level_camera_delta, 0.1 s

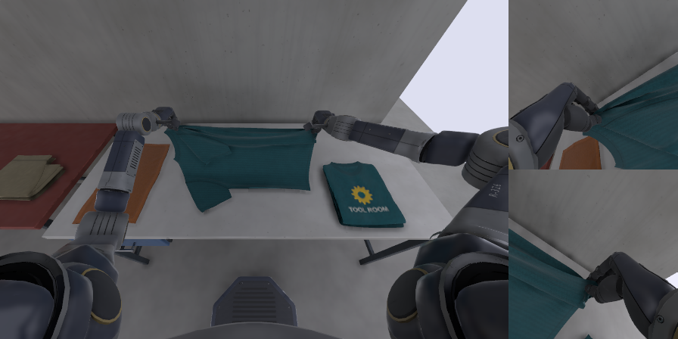R 262 477 601, -1 93 37, 0 -37 93, 0, tips 17 38 124, 22 53 127, 2 49 125, -12 47 122, -27 87 110. L -340 461 602, 0 93 38, 1 38 -93, 1, tips 16 -37 125, 21 -53 127, 7 -52 126, -13 -49 122, -28 -49 109. Base. Head 0 52. Camera 1537, 0 79 62, 100 0 0

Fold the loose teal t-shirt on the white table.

R501498518500500500500t504541477i496472486m503488493r500500500l500501499 L500497517500500500499t505454474i497526487m498514492r500501500l500499500 B500500500 E499500
